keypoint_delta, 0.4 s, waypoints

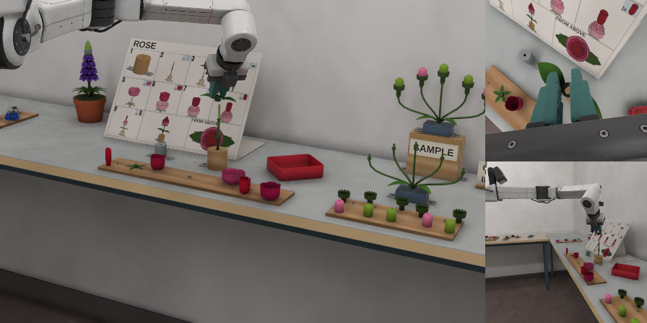R -49 461 1963, -22 75 62, 94 0 34, 15. Camera 1424, 1 31 95, 100 -3 0

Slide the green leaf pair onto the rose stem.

R503542506504500502496499499
